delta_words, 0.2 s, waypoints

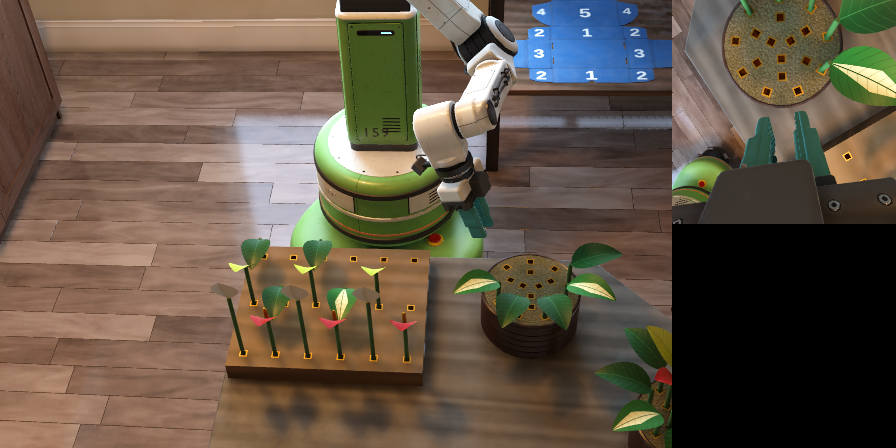R 156 1372 1347, 33 92 -19, -48 -1 -88, 22. Base. Camera 2351, -6 71 71, 100 8 0

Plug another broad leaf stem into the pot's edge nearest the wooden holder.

R left 51 down 3 away 23 tipaway 1 cw 10 B500500500
